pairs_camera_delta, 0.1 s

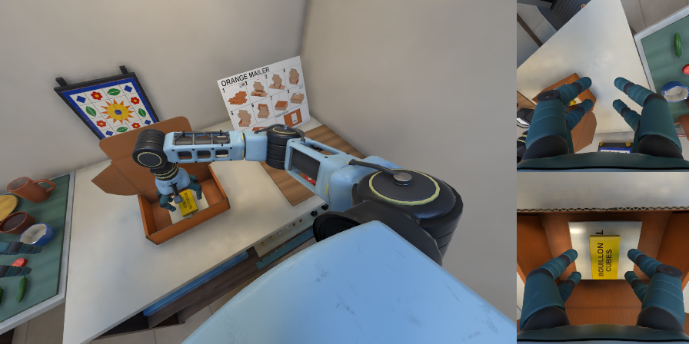R -239 83 575, 0 61 79, -86 39 -31, 67, tips 19 -42 131, 19 41 131, -19 41 131, -19 -42 131. L -467 171 345, 20 46 87, -98 11 17, 30, tips 19 23 131, 19 -23 131, -19 -23 131, -19 23 131. Base. Head -40 52. Camera 579, 0 -61 -79

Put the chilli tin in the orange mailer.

R: position x=+30 y=-45 z=-33 rotation rx=-0.1 ry=+0.1 rz=-0.2 grip=+13 thumb thumb_x=+0 thumb_y=-6 thumb_z=+0 index index_x=+0 index_y=+7 index_z=+0 middle middle_x=+0 middle_y=+7 middle_z=+0 ring ring_x=+0 ring_y=-6 ring_z=+0 | L: position x=+0 y=+0 z=+0 grip=-1 thumb thumb_x=+0 thumb_y=+0 thumb_z=+0 index index_x=+0 index_y=+0 index_z=+0 middle middle_x=+0 middle_y=+0 middle_z=+0 ring ring_x=+0 ring_y=+0 ring_z=+0 | base forward=+0 left=+0 turn_left=+0.0
